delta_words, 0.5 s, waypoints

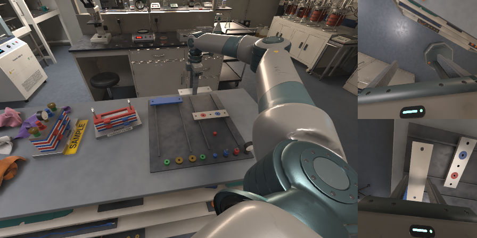R 82 480 773, 0 100 1, 20 1 -98, 55. L -502 195 -102, 1 100 0, 73 0 69, 128. Base. Head -43 42. Camera 576, 0 68 74, 100 0 0

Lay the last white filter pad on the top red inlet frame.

R left 178 up 64 near 88 tipnear 1 ccw 5 close 12 L left 1 B500500500 E501500
